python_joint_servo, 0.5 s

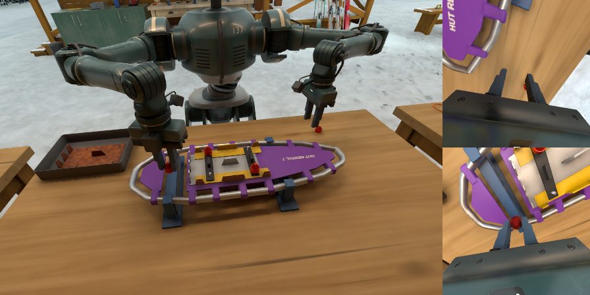R joints 96 34 -90 83 -85 94 -115, 529 -176 141, 0 1 -100, 28 96 1, 23. L joints 87 71 -82 129 92 -94 -28, 344 273 106, 0 0 -100, -100 -7 0, 40. Torso joints 341. Base. Camera 917 -69 501, -77 5 -64, 10 99 -4
right.servo_j([1.681, 0.601, -1.569, 1.445, -1.486, 1.641, -2.010])
right.gripper.move(0.023)
left.servo_j([1.512, 1.242, -1.435, 2.260, 1.602, -1.645, -0.480])
left.gripper.move(0.040)
torso.move(0.341)
base.move(0.000, 0.000, 0.000)

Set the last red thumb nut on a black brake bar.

right.servo_j([1.656, 0.384, -1.557, 1.368, -1.500, 1.626, -2.720])
right.gripper.move(0.000)
left.servo_j([1.381, 1.609, -1.492, 2.378, 1.503, -1.490, 0.081])
torso.move(0.340)
